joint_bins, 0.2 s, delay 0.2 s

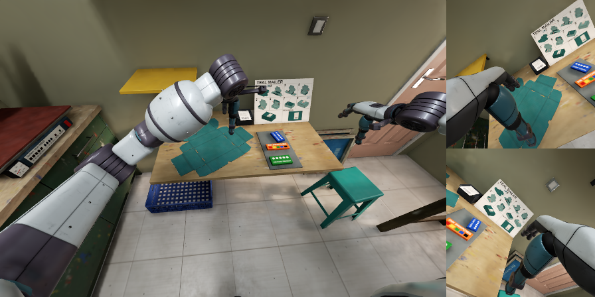R joints 37 97 -33 113 45 -37 45, 640 -602 1078, 24 -22 -95, 97 0 25, 119, tips 21 -14 152, 30 130 154, 6 130 155. L joints 79 17 -56 109 31 -107 62, 690 -72 1108, 0 0 -100, -100 0 0, 119, tips 22 14 152, 30 -130 154, 6 -130 154. Torso joints 517. Base. Head -4 47. Camera 168 -6 1489, 68 -5 -73, -7 -100 0

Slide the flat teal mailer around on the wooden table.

133 109 134 121 125 113 115 255 128 128 128 128 128 128 128 128 128 128 128 128 128 128 128 128 255 128 128 128 128 128 128 128 128 128 128 128 128 128 128 128
